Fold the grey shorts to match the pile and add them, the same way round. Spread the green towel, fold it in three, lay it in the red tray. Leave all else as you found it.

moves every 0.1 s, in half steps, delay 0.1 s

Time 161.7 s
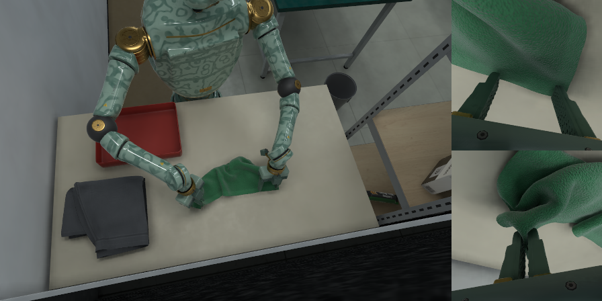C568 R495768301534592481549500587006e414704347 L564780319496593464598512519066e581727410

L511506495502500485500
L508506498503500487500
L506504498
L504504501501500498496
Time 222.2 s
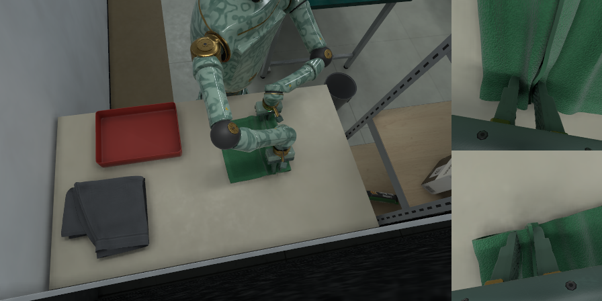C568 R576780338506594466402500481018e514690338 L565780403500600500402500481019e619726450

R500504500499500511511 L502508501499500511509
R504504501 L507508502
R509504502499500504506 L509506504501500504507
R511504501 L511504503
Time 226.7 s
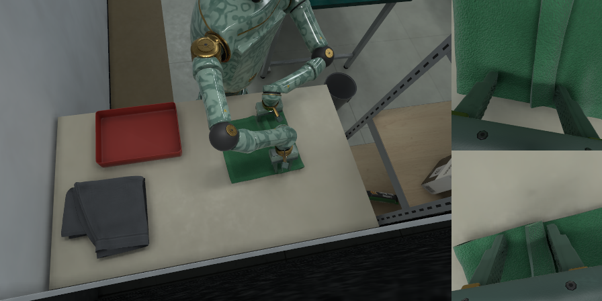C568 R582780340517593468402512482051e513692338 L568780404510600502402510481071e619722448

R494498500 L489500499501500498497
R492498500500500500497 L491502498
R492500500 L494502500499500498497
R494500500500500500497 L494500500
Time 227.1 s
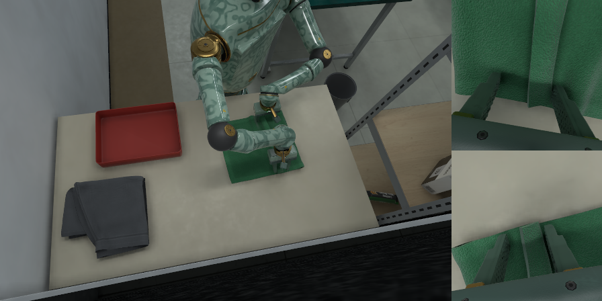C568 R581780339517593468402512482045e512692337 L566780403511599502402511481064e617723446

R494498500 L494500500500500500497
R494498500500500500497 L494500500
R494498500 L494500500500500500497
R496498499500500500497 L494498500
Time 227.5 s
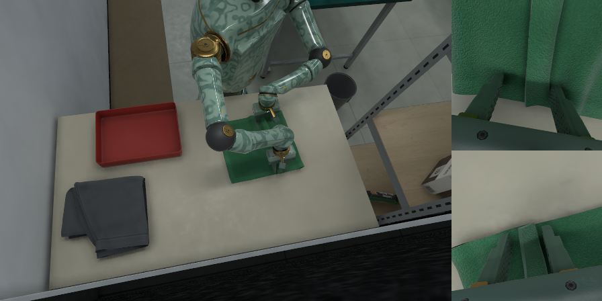C568 R579780339517593468402512482039e510691337 L565780403511599502402511481058e616723446

R496498499 L494498500500500500497
R494498502500500500497
R494498502 L496500501500500500497
R494498500500500500497 L494498500
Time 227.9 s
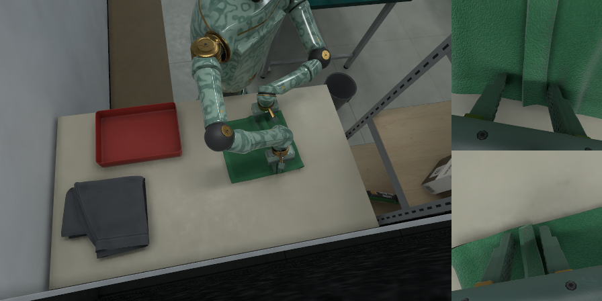C568 R578780339517593469402512482033e509691337 L564780403511599502402511481051e615722445

R493498498 L494498500500500500497
R494498500499500502497 L494498500
R496498501 L494500500500500500497
R498498501500500500497
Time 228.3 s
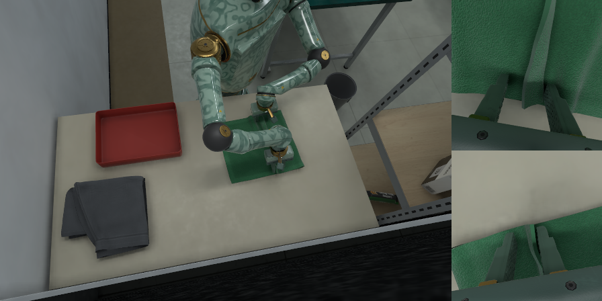C568 R577780339517593469402512482027e508691337 L563780403511599502402511481045e614722444

L500500500498500501497
R500500500500500500497
L501498502500500500497
R501498502500500500497
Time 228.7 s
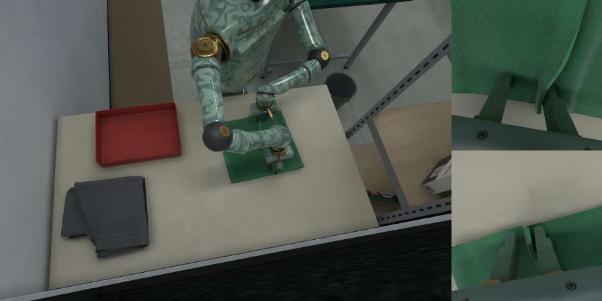C568 R577779338517593468402511482021e508691337 L562780403511599502402511481039e614722445

L498500501500500500497
R500498500500500500497
L500500500500500500497
R500500500500500500497
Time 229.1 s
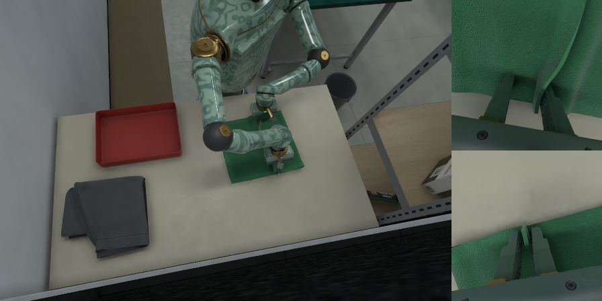C568 R577779339517593468402511482015e508691337 L562780403511599502402511481033e614722444

L501498502500500500497
R499500502500500500497
L500500500500500500497
R498498501500500500497 L498500501
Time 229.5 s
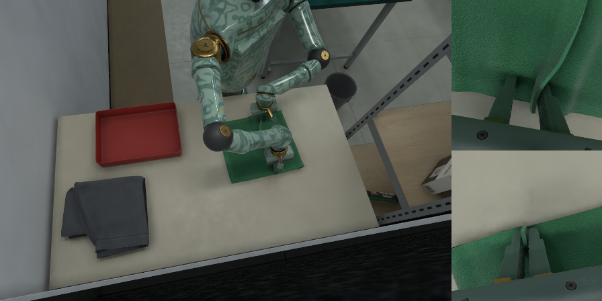C568 R577780339517593468402511482007e508691337 L562780403511599502402511481027e614722445

R500498500 L498500501500500500497
hold
L501498502500500500497
hold
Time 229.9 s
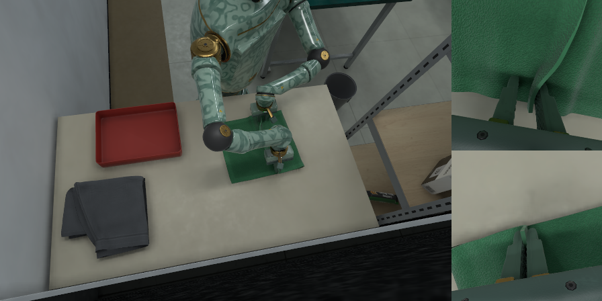C568 R577779339517593468402511482004e508691337 L562780403511599502402511481021e614722444

R498500501500500500507 L500498500500500500497
L500500500
L500500500500500500497
hold
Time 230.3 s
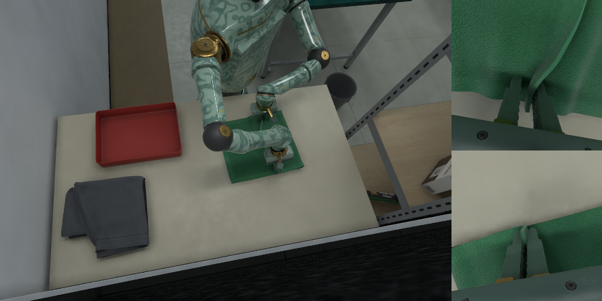C568 R577780339517593468402511482004e508691337 L562780403511599502402511481015e614722444

L498500501500500500497
hold
L501498502500500500497
L501498502
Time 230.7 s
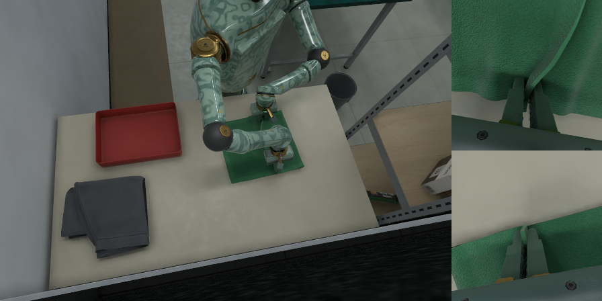C568 R577780339516593469402511482004e508691337 L562780403511599502402511481009e614722444

hold
hold
L500500500500500500497
hold
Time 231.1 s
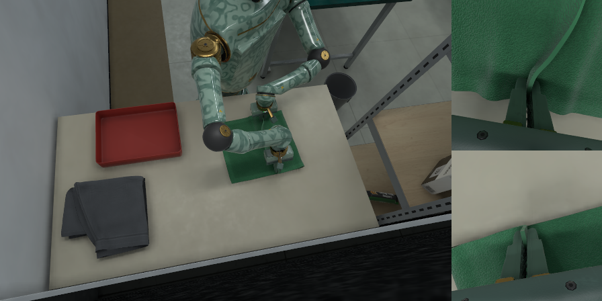C568 R577780339517593469402511482004e508691337 L562780403511599502402511481003e614722444

hold
R501498502500500500505 L498498501500500500505
R499496502499500502500 L495496503499500502500
R497494503500500506500 L493496504497500505500
R495494503498500509500 L491496504498500507500
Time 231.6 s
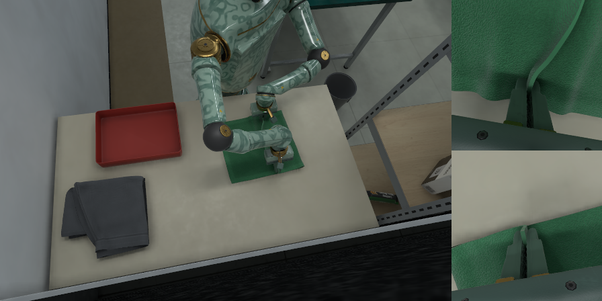C568 R577779339516593468402510482004e509691337 L562779403510599502402510481003e614722445

R495496503498500509512 L490496503500500508512
R492498502498500509500 L488496501500500508500
R487498499498500509525 L485498500498500509515
R483498498498500509500 L483498498498500509500
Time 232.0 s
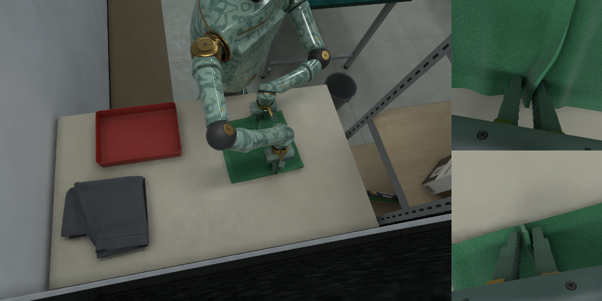C568 R576779339510594467402504482016e511689337 L560779403504600501402505481015e615723446

R481498499498500509516 L481498499498500509516
R481498499498500509500 L481498497499500511500
R483498498499500511505 L483498498497500511505
R483496498497500513500 L485498498497500513500e500522515
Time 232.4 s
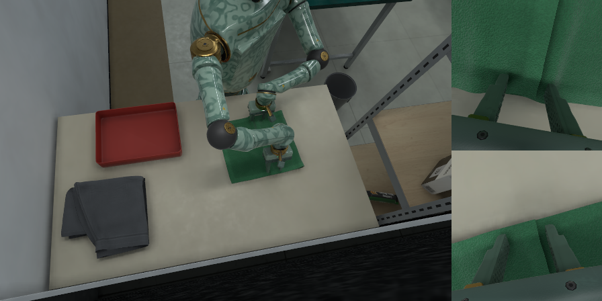C568 R572778338504594466402498482046e511688337 L556778402497600500402498481046e614725447

R485494498498500515505 L483496498498500515505
R487494497498500515500 L487494499497500513500
R489492499497500513500 L490492501497500511500
R492488500 L492490500
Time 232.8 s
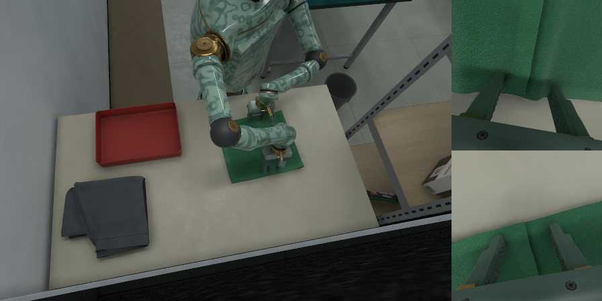C568 R569778338495593464402488482056e514686338 L553778402488599498403488481056e615729449

R496484499 L494486500
R496480499 L496478499
R498474501 L498472501
R499468502 L500468500501500502500
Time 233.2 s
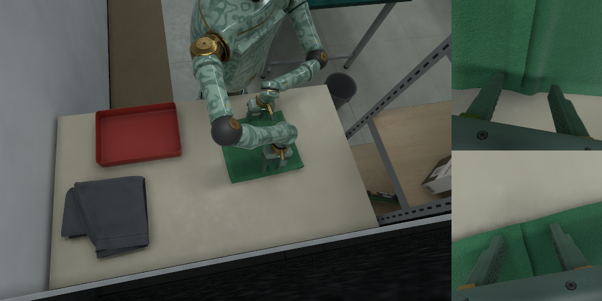C568 R568775337492593464403485482056e514684338 L552775402485599497403485481056e615728449

R498468501 L498468501
R498480501 L498480501
hold
hold
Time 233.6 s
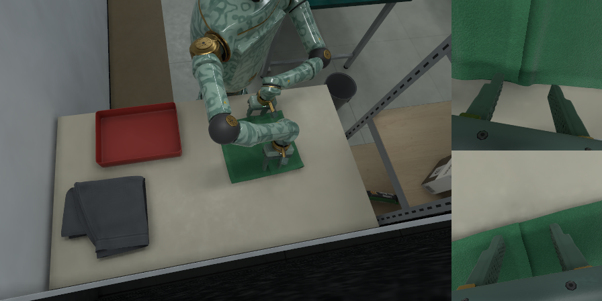C568 R567769338492593464403485482056e513680338 L551769402484599497403484481056e616724447

hold
hold
B497496500
B491489500
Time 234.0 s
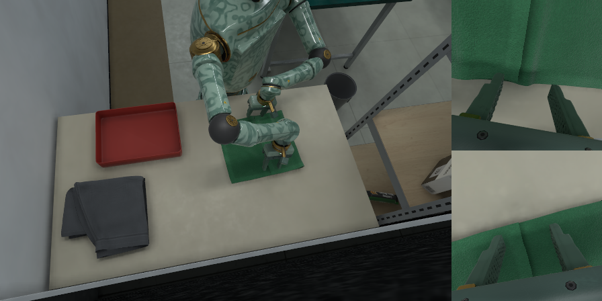C568 R567769338492593464403484482056e513680338 L551769402484599497403484481056e616724447

L498498501 B485481500
B480475500
B477470500
B474466500
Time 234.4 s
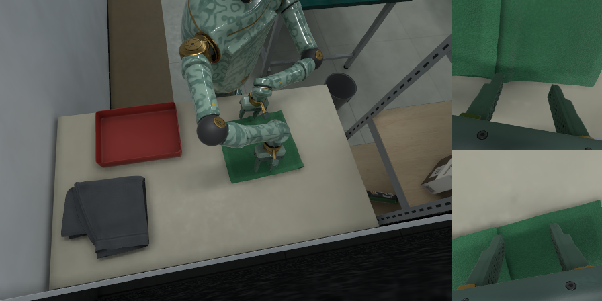C568 R557769336492593464403484482056e504680337 L541769400484599497403484481056e608724446

B472464500
R498498501 B472465500
B475468500
B478472500
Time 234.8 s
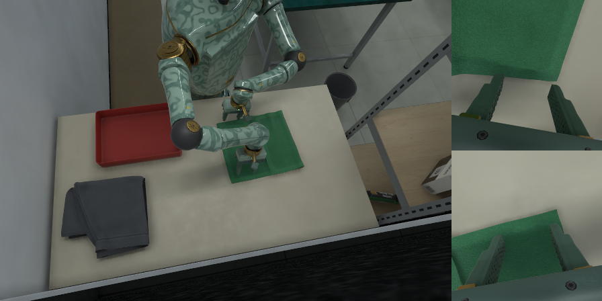C568 R538769332492593464403485482056e486680333 L522769396484599497403484481056e589724442

B482477500
B488484500
B494492500
hold
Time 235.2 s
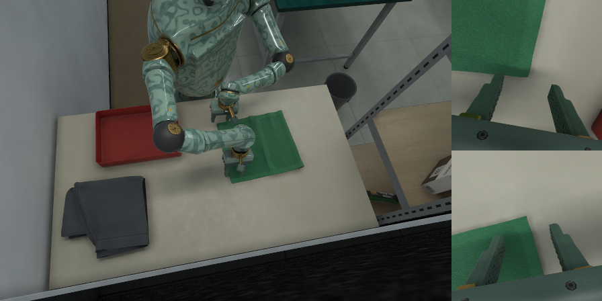C568 R527769330492593464403485482056e473680331 L511769394485599497403484481056e577724440

hold
hold
hold
hold
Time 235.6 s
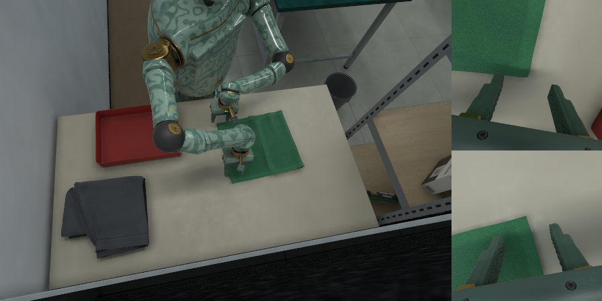C568 R527769330492593464403485482056e473680331 L512769394484599497403484481056e576724440

hold
R506506498501498496497 L506506498501498496497
R510514497502496491496 L509514496502496491496
R512518497501496489495 L511518493501496489497
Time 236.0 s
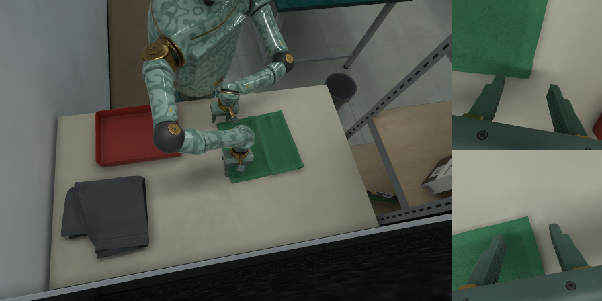C568 R528770330494593464403487481052e472681331 L512770394486599498403486480052e576724439

R514516496501496489496 L513518493501496489496
R514516496501496489497 L513518495501496489497
R514516496503496489496 L511518495501496489496
R512518499503496489500 L511518493501496489500
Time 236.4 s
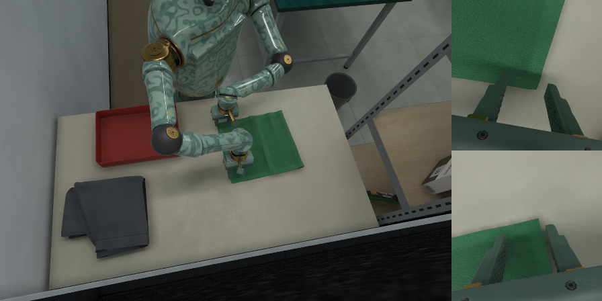C568 R531773329501594465403493478047e471684330 L515774392493600499403493478047e575723438

R512516497501496489500 L511516493502496491500
R508510498 L507510496502498493500
hold
hold
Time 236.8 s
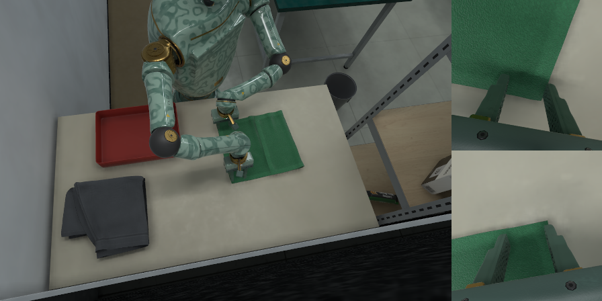C568 R533777328508594466403500476044e469687329 L517777391500600500403500475044e573723437

L501498502
L501500502
R496504499 L497506503
R494510500502500499500 L495510505498500501500
R494514500 L495512505
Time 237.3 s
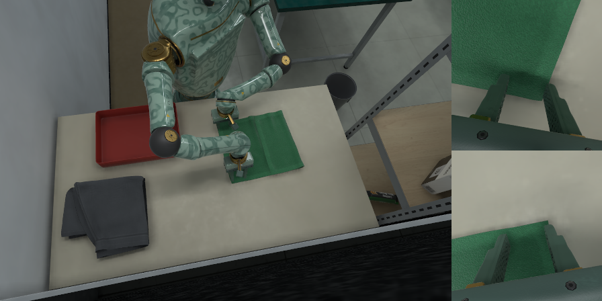C568 R533777328508594466403500476044e469687329 L517778391500600500403500475044e573723437

R496512499 L497512505
R496512501 L499512502
R498512501 L499512502
R500512500 L500512500
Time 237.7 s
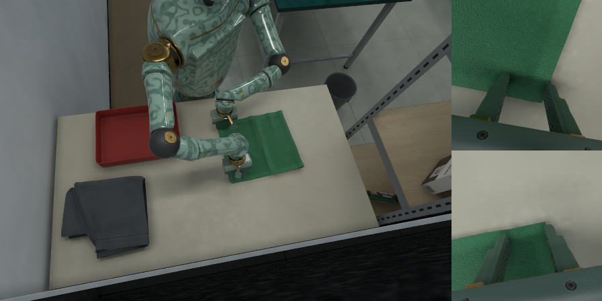C568 R532780328508594467403500476044e468689329 L516780392500600500403500475044e572725438

R500510500 L500508500
hold
hold
hold
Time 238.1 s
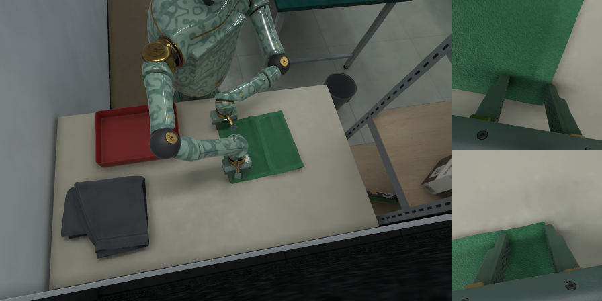C568 R532782328509594467403500475044e469690329 L516782392500600499403500475044e572726438

R501502502 L502504501
R502502501500500500496 L502504501500500500496
R505502503 L505504503
R505504503500500500496 L507504502
R504504501 L507504502500500500496
